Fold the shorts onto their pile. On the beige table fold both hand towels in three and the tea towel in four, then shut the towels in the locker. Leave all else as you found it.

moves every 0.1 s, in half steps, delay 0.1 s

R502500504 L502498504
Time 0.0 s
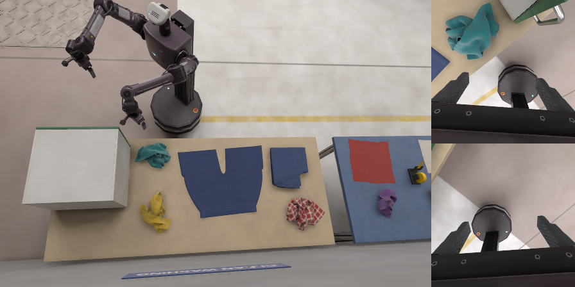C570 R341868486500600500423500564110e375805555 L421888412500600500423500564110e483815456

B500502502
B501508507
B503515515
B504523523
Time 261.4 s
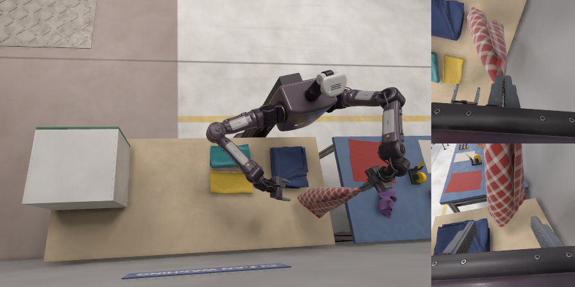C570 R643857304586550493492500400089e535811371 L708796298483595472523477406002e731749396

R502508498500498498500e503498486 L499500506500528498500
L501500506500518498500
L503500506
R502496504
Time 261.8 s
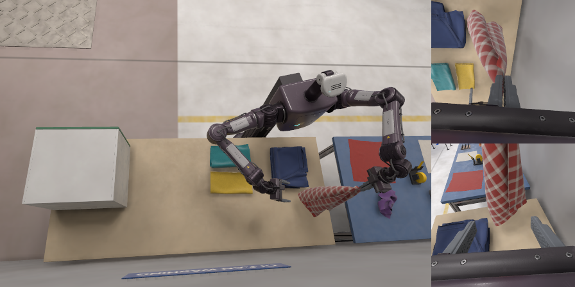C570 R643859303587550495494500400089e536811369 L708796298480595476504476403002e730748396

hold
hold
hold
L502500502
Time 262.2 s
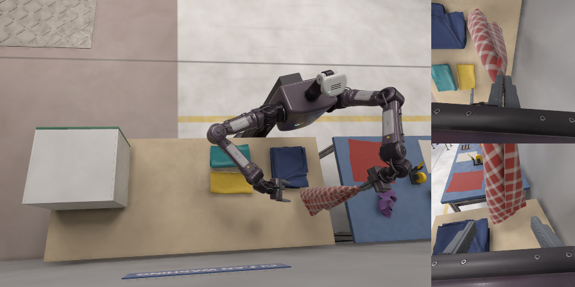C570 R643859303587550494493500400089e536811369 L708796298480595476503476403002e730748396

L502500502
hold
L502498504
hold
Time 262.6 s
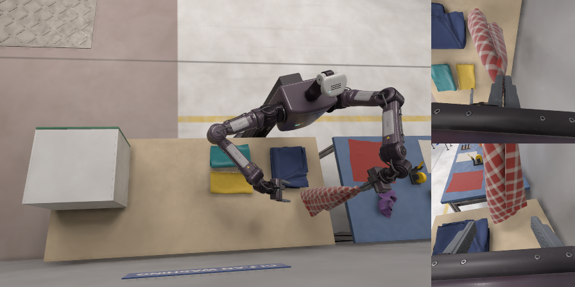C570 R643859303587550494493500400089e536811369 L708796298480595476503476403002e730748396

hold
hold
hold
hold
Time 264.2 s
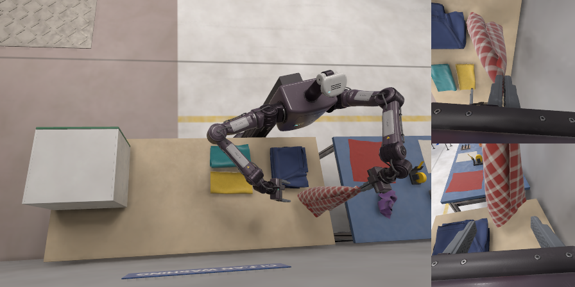C570 R643859303587550494493500400089e536811369 L708796298480595476503476403002e730748395

hold
hold
hold
hold
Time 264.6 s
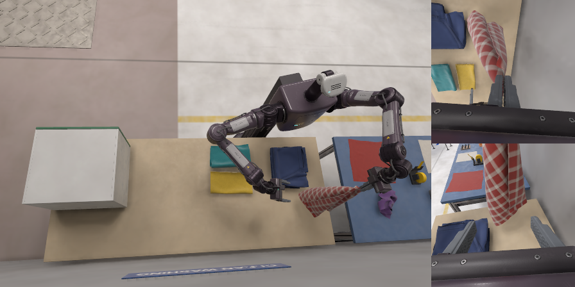C570 R643859303587550494493500400089e536811369 L708796298480595476503476403002e730748396

hold
hold
hold
hold
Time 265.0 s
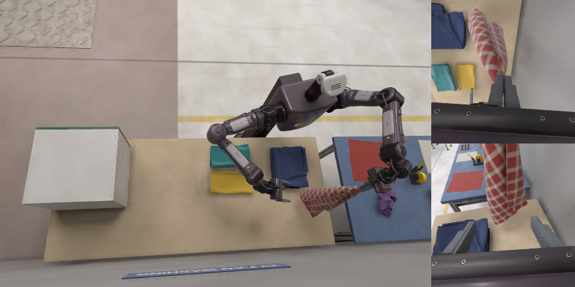C570 R643859303587550494493500400089e536811369 L708796298480595476503476403002e730748395

hold
hold
hold
R509524509498512498494 L502496504
R513548515498526496488 L502492504
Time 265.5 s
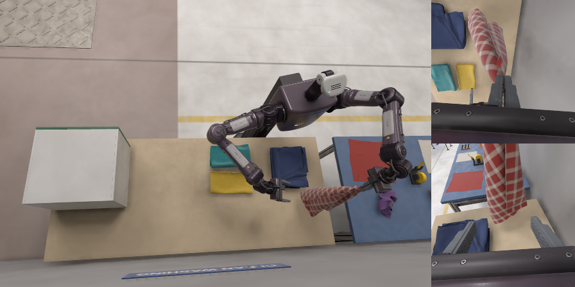C570 R643859303587550494493500400089e536811369 L708796298480595476503476403002e730748395

R516556519497530494500 L503490506
R518556518497532492486 L501488506
R520556518497532492500 L503490506
R522554518497532494495 L502490504
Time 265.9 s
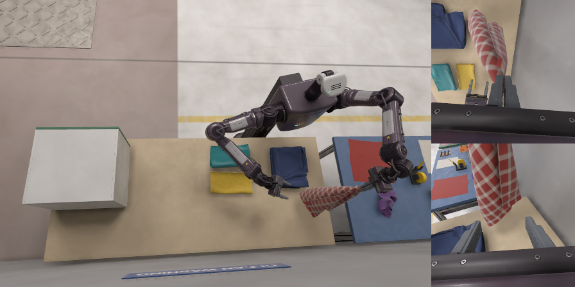C570 R646870306585546476473499404071e534814373 L708794298480595476503476403002e729748396

R526554518497530494500e513506469 L504490502
R526554520497530492496e518516458 L504492502e487506493
R528554521495532494500e525528447 L500492504e495502490
R530552523495532494496e538542434 L501488506e497500490
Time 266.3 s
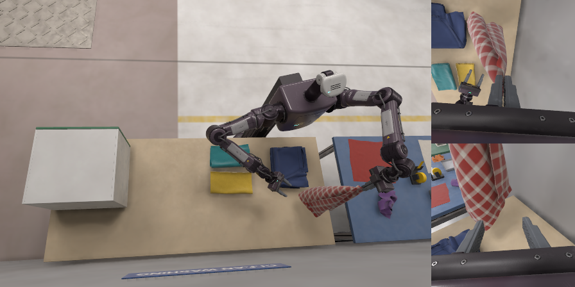C570 R651882309580541456452500412062e536816368 L708793298480595476503477403002e727749395

R536552523495532494500e550566431 L503490506
R538552521493532495495 L502492504
R542550520493532495500 L502490504
R544550520494532497496 L502490504
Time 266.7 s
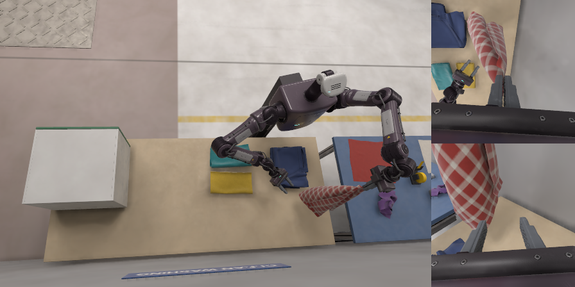C570 R658894313568536437432500427053e546829355 L708791298480595476503476403002e726748395

R548548522494530497500 L503490506
R546544524493528495500 L503490506
R530526515496520496500
hold
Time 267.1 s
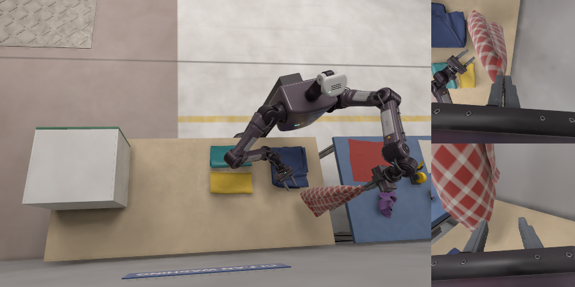C570 R668905317554532422417500444049e567853348 L708789298480595476503477403002e724748395

R502496502 L498498504
R500498502
hold
hold
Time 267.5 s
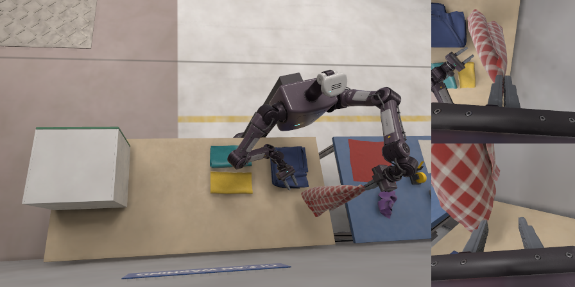C570 R669906318551531420415500447049e570857349 L708788298480595476503476403002e724748395

hold
hold
hold
hold
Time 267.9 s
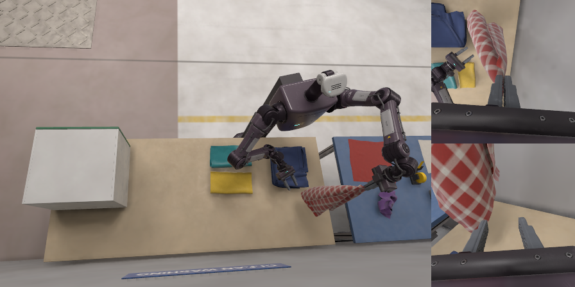C570 R669906318551531420415500447049e570857349 L708789298480595476503476403002e724748395

hold
hold
hold
hold
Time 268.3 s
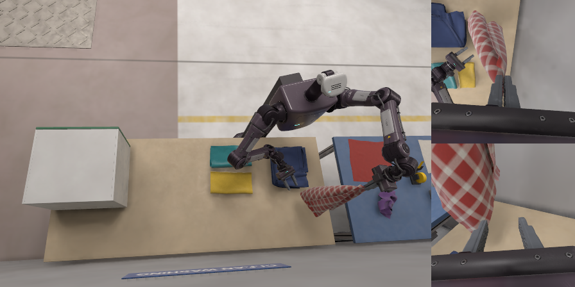C570 R669906318551531420415500447049e570857349 L708789298480595476503476403002e724748395

hold
hold
hold
hold
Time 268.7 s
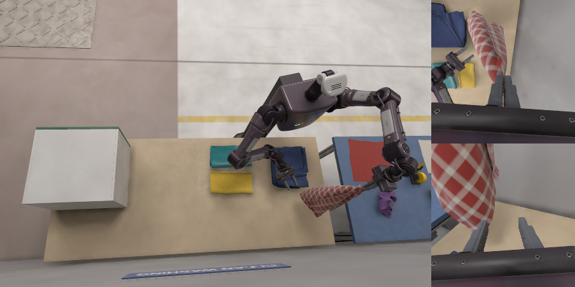C570 R669906318551531420415500447049e570857349 L708789298480595476503476403002e724748395

hold
hold
hold
hold
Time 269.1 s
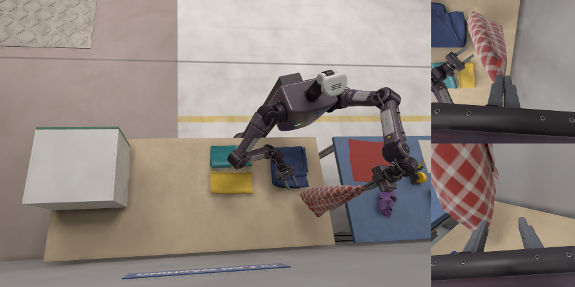C570 R669906318551531420415500447049e570857349 L708789298480595476503476403002e724748395

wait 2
R509480491498498498497
R516462480496496498500
R520460476496494498500
R520464474496494496500
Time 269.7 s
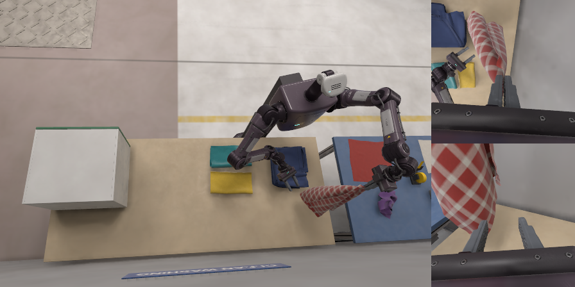C570 R671902315552529420416500445049e570855348 L708788298480595476503476403002e724748395

R522468474496496496500
R522472474496496496494
R522476474494494497500
R522482474494494497500
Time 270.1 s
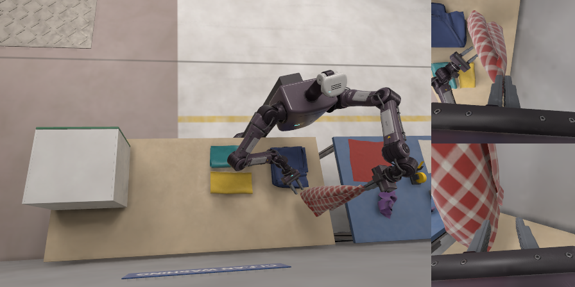C570 R675895309556525421418500443040e569851345 L708789298480595476503476403002e724748395

R523486472496496496500
R523492472496496498500
R523498472
R523500470e519492484
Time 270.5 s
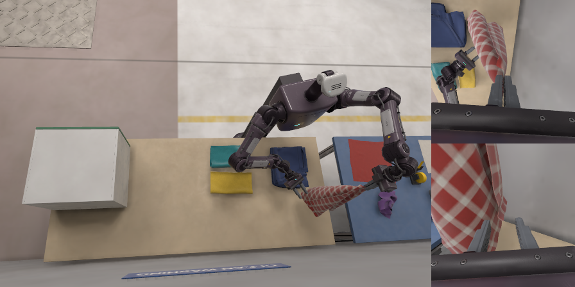C570 R680893302559521422420500440040e571849343 L708789298480595476503476403002e724748395

R525502471
R525506469
R525512469
R523512472
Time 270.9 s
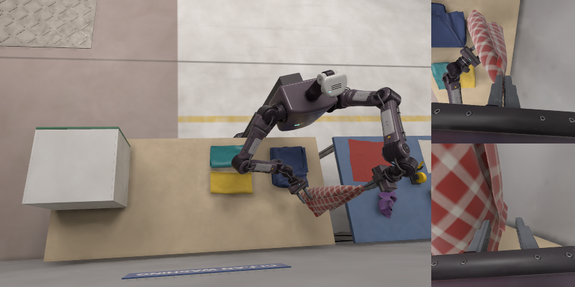C570 R685894295559521422420499439040e575849341 L708789298480595476503476403002e724748395

R515508485
hold
hold
R500498504
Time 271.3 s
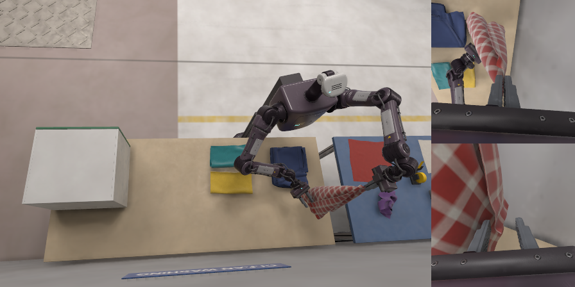C570 R689896290559521422420499439040e578850340 L709789298480595476503477403002e724748395

hold
hold
hold
hold
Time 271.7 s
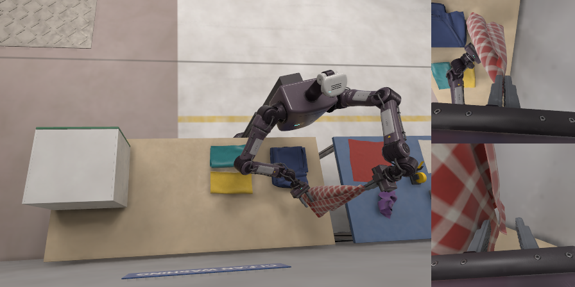C570 R689896291559521422420499439040e578850340 L708788298480595476503476403002e724748395

hold
hold
hold
hold
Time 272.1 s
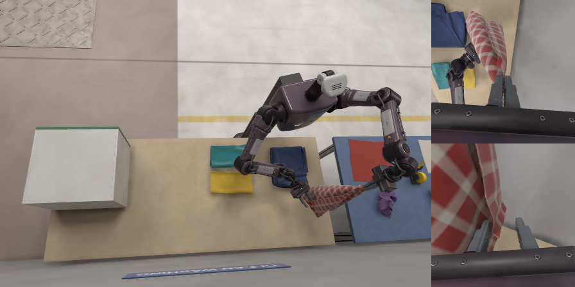C570 R689896291559521422420499439040e578850340 L708789298480595476503476403002e724748395

hold
hold
hold
hold
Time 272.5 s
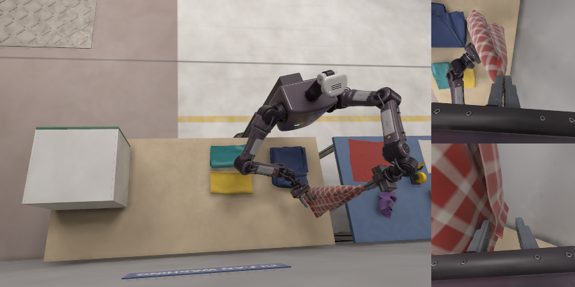C570 R689896291559521422420499439040e578850340 L708789298480595476503476403002e724748395

hold
hold
hold
hold
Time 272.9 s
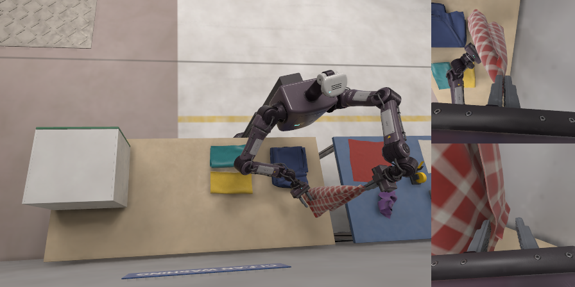C570 R689896291559521422420499439040e578850340 L708789298480595476503476403002e724748395

hold
hold
hold
hold
